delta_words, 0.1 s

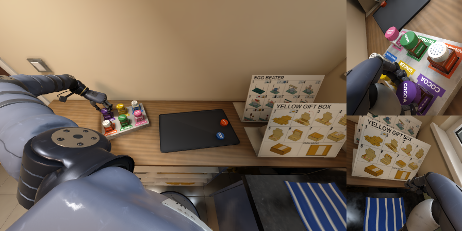R 499 264 -13, 0 100 0, 55 0 83, 96, tips 15 -12 123, 21 106 124, 4 106 125, -13 107 122, -28 104 102. L -429 536 487, 1 100 0, -100 1 3, 37, tips 18 -21 124, 24 -73 125, 5 -72 125, -10 -43 56, -22 -42 51. Base. Head 34 50. Camera 634, 0 77 64, 100 0 0

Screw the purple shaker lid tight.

R right 0 tipaway 0 L near 1 tipaway 0 close 14t495472492i499516496m500513496r500501500l501500500 E500500
